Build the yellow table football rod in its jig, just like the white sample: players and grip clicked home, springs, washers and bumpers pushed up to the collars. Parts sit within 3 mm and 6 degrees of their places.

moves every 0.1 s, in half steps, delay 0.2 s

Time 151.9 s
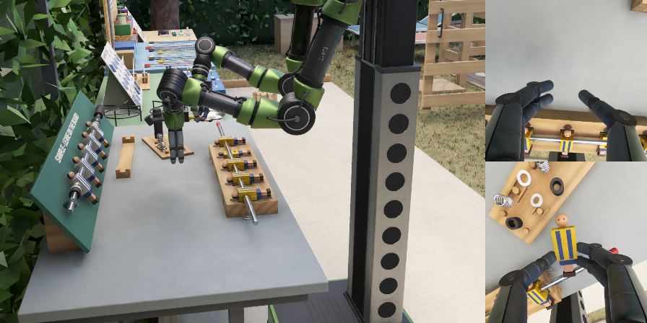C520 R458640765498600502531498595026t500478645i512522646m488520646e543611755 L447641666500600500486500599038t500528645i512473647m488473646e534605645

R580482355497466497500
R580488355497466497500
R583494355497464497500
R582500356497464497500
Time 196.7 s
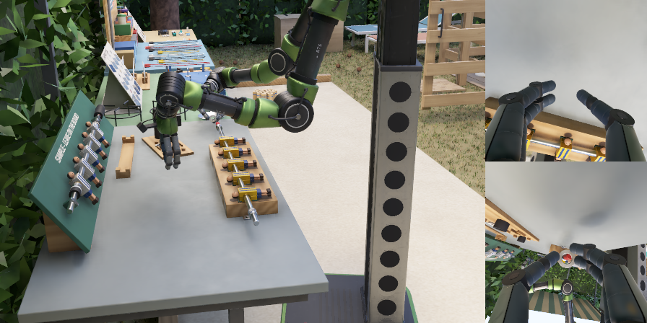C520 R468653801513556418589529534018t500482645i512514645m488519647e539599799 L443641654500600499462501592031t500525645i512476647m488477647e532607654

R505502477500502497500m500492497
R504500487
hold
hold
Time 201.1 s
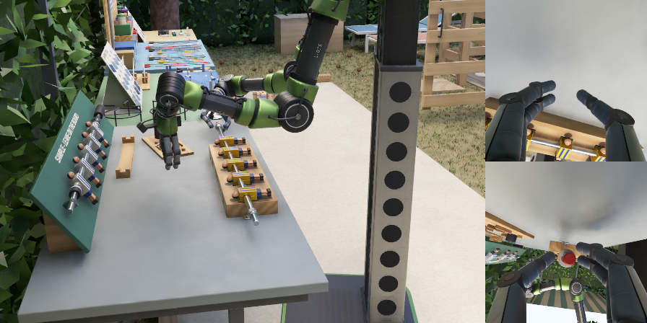C520 R473654783511553416593524528032t500475645i512523646m488524647e551607786 L443641654500600499462501592031t500525645i512476647m488477647e532606654

R472410529509496531500
R452416512519494561500
R435438489529492585500
R425462471539490597500
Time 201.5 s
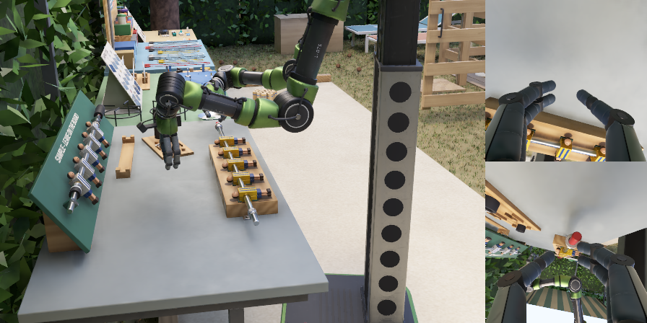C520 R470644787507556417590533530034t500474646i512525647m488525647e550606787 L443641654500600499462501592031t500525645i512476647m488477647e532606654

R420478461549486598500
R418488458562486594500
R417496456574484584500
R420500456586482573500
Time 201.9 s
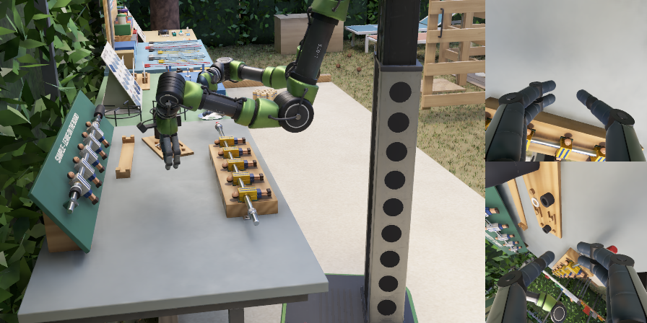C520 R457638784479570431562563546034t500474646i512525647m488525647e552607784 L443641654500600499462501592031t500525645i512476647m488477647e532606654

R423504456595480557500
R427506457604478543500
R430510460609478526500
R435516461612480512500
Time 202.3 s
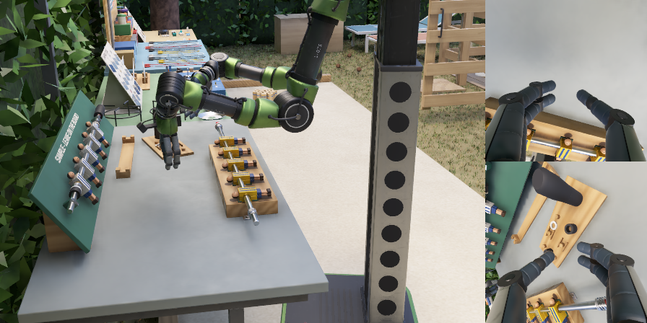C520 R444639778456582464533552579034t500474646i512525647m488525647e554608779 L443641654500600499462501592031t500525645i512476647m488477647e532606654

R443524467605482502500
R457536475579488496500
R474544486552492495500
R489542494
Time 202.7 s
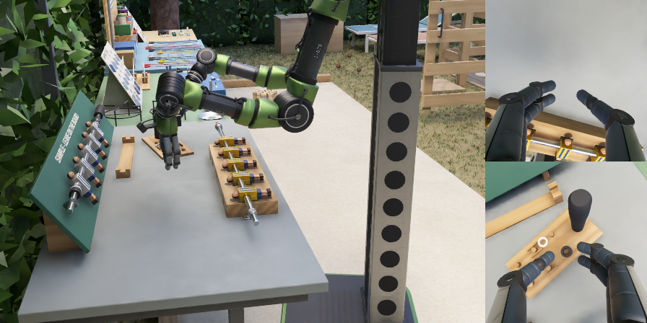C520 R434642773451587505521507598034t500474646i512525647m488525647e550608774 L443641654500600499462501592031t500525645i512476647m488477647e532606654

R499532499
R501518501
R503508500
hold
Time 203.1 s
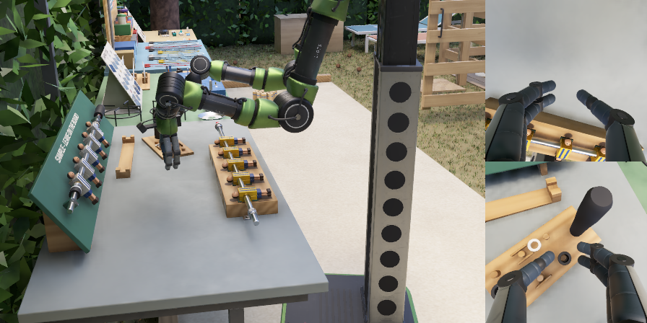C520 R431649772453585523517484597034t500474646i512525647m488525647e546607771 L443641654500600499462501592031t500525645i512476647m488477647e532606654

hold
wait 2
R501512501
R500526500501502501500
R500538500
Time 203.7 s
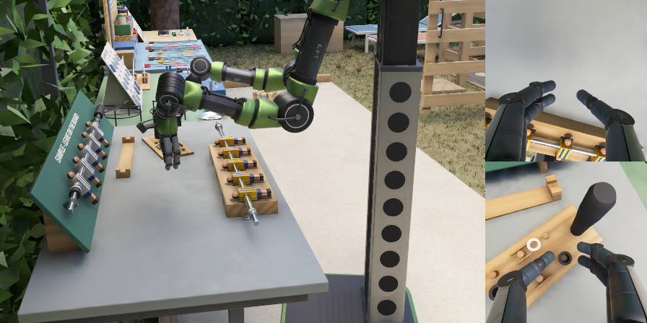C520 R431650772453585523517484597034t500474646i512525647m488525647e546607771 L443641654500600499462501592031t500525645i512476647m488477647e532606654

R501540499
R503534500
R503528500
R503518500
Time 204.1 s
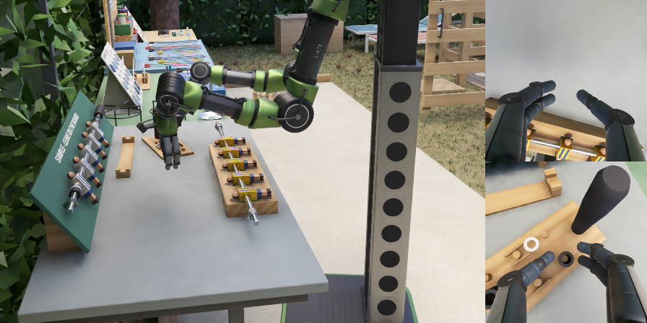C520 R430655772452585524518483597034t500474646i512525647m488525647e547607771 L443641654500600499462501592031t500525645i512476647m488477647e532606654

R501510501
hold
hold
hold
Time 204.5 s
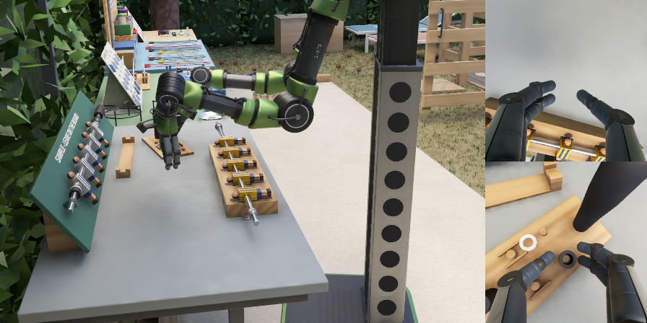C520 R431659772452585524518483597034t500474646i512525647m488525647e547607771 L443641654500600499462501592031t500525645i512476647m488477647e532606654

R503500500t500505500i500496500m500496500
Rt500506500i500495500m500495500
Rt500506500i500495500m500495500
Rt500504500i500495500m500495500
Rt500504498i500498499m500497499
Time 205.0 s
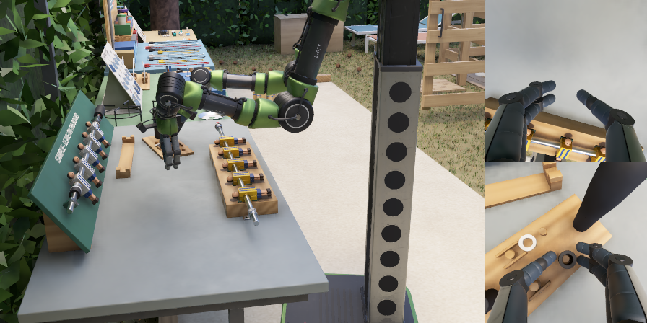C520 R431659772452585524518483597028t500477646i512522647m488522647e547607771 L443641654500600499462501592031t500525645i512476647m488477647e532606654

Rt500507497i500496498m500495498
R501494501i500497499m500495498
R501478501m500494498
R504460504493500501500
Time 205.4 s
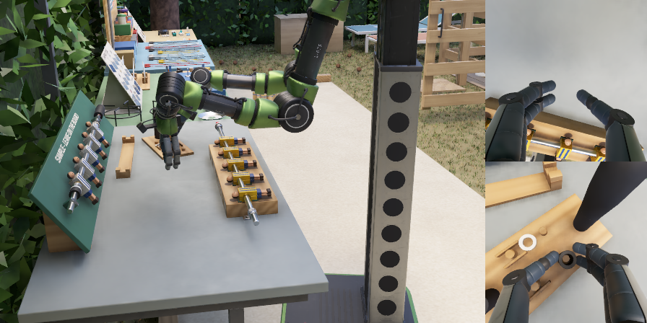C520 R431659772452585524518483597020t500482645i512517646m488520647e547607771 L443641654500600499462501592031t500525645i512476647m488477647e532606654

R520442520468504505500t500504499m500493498
R537436536436508508500
R554446556408514505500
R563460567391518500500
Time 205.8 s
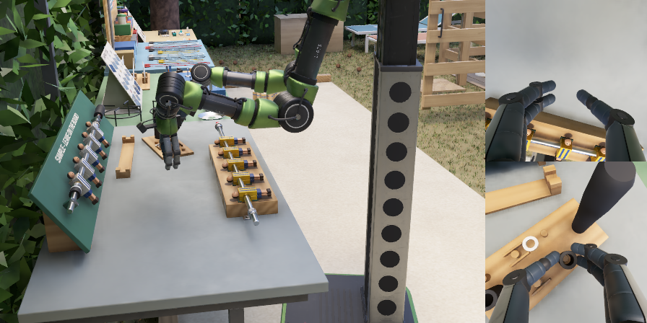C520 R431656772452585522518485597019t500483644i512515645m488521647e548607771 L443641654500600499462501592031t500525645i512476647m488477647e532606654

R569474576384520487500
R572484581384522473500
R573492585392522453500
R577500587400522436500
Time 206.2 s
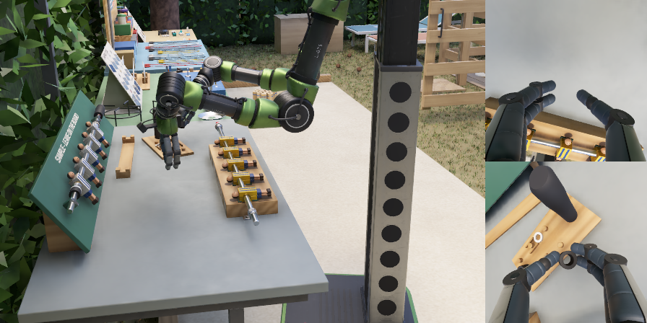C520 R440648780452585478527538588018t500483645i512515645m488520647e553608777 L443641654500600499462501592031t500525645i512476647m488477647e532606654

R580504587413520418500
R586510584425516405500
R589522575441514395500
R588534561454512393500
